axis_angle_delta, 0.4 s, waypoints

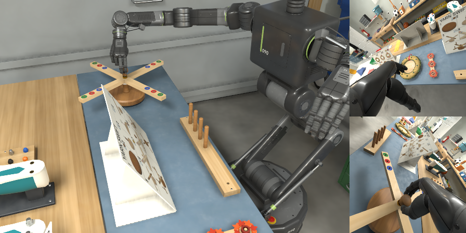R 545 -448 156, 2 2 -100, 44 90 2, 28, tips 15 25 124, 23 68 125, 7 68 125, -10 43 56, -22 42 51. L 362 463 384, 0 0 -100, -96 -29 0, 96, tips 15 12 123, 21 -106 124, 4 -106 125, -13 -107 122, -28 -104 102. Base. Camera 990 866 852, -39 -72 -58, -88 47 0

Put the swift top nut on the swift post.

right position: 0.0 0.1 -0.2; rotation: -0.04 0.06 -1.00 18.7; gripper: 1.3; thumb: 0.1 1.4 -0.3; index: 0.0 -0.8 -0.2; middle: 0.0 -0.7 -0.2; ring: 0.0 -0.1 0.1; little: 0.1 -0.1 0.1
left position: 0.0 0.0 0.0
base: 0.0 0.0 0.0
